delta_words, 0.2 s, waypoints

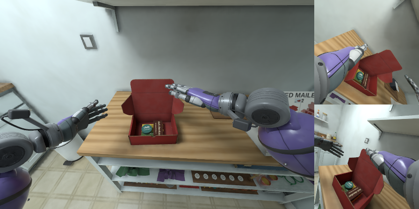R 80 260 284, -51 83 21, -50 -49 72, 28, tips 55 104 75, 27 144 97, 4 151 106, -18 145 97. L -176 274 269, 93 18 31, 35 -33 -88, 30, tips 55 -104 75, 27 -143 97, 4 -153 102, -17 -142 101. Base. Head -3 39. Camera 501, 0 63 78, 100 0 0

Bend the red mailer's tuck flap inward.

R left 28 up 6 away 29 tipaway 12 ccw 5 tipright 8t500500500i500500501m500503496r500500500 L right 1 tipaway 0 close 1t500500500i500499500m501500500r499498496 B500500500 E505500
